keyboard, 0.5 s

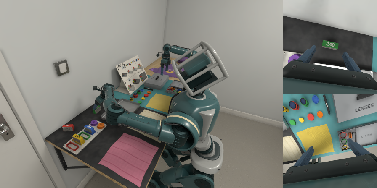R 216 478 1196, 0 100 0, 47 0 88, 110. L -307 636 888, -47 84 26, 48 0 88, 88. Base. Camera 716, 1 51 86, 100 -2 0

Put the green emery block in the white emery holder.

L> a21 f27 w12 j1
